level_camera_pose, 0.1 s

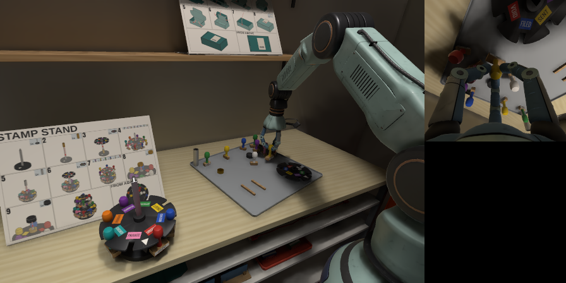R 278 409 867, 0 100 0, -74 0 -67, 18, tips 0 -17 146, 15 9 146, -15 9 146. Base. Camera 493, 1 41 91, 100 -3 0
R569602467500600500426500433018t500500500i500500500m500500500 B500500500

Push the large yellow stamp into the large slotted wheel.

R565598462500600499427499432003t500511495i486492493m514492493
